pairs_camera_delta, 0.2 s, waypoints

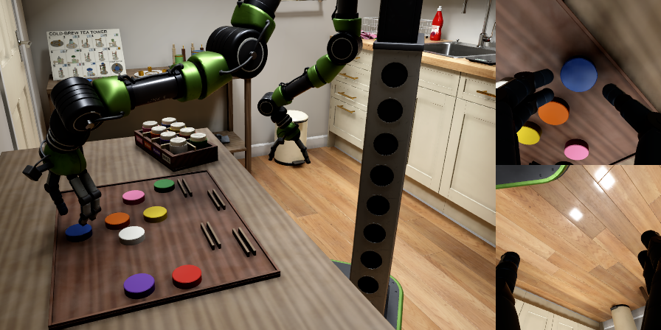R 162 -27 1718, 8 85 52, -93 -12 34, 126, tips 0 -75 146, 12 74 147, -12 74 147. L -344 93 871, 4 93 38, -87 -16 47, 53, tips 0 35 146, 12 -35 146, -12 -34 146. Base. Camera 1308, 0 -92 -39

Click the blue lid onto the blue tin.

R: position x=+0 y=+0 z=+0 index index_x=+0 index_y=+0 index_z=+0 middle middle_x=+0 middle_y=+0 middle_z=+0 | L: position x=+0 y=+3 z=+1 rotation rx=-0.3 ry=-0.1 rz=+0.2 grip=+1 thumb thumb_x=+0 thumb_y=+0 thumb_z=+0 middle middle_x=+0 middle_y=+0 middle_z=+0 | base forward=+0 left=+0 turn_left=+0.0
